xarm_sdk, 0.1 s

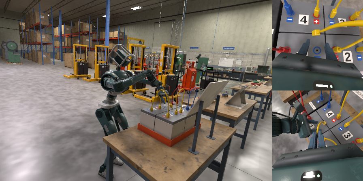R 526 -99 387, 50 49 -72, 69 -72 -1, 6. L 586 -32 259, 57 -39 -72, -58 -81 -2, 50. Base. Camera 813 -1450 665, -35 91 -22, 92 38 7
right.set_servo_cartesian([525.9, -99.2, 387.5, -179.4, -44.1, 43.5])
right.set_gripper_position(45)
left.set_servo_cartesian([586.3, -31.6, 258.6, -178.5, -43.8, -36.4])
left.set_gripper_position(387)
base.move(0.0, 0.0, 0.0)

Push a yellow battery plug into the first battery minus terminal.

right.set_servo_cartesian([526.4, -99.0, 387.0, -179.5, -44.3, 43.6])
right.set_gripper_position(2)
left.set_servo_cartesian([591.3, -36.3, 246.4, -178.3, -44.5, -36.6])
base.move(0.0, 0.1, 0.0)
